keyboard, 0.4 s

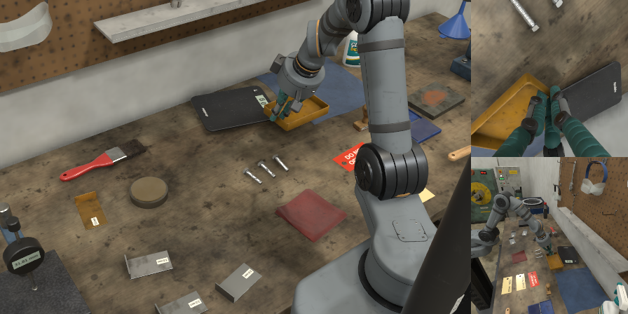R 146 836 1129, -22 93 30, -81 -1 -59, 7. Base. Camera 917, 3 66 75, 100 -5 0

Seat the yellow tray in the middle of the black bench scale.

> a83 r1 w33 x1
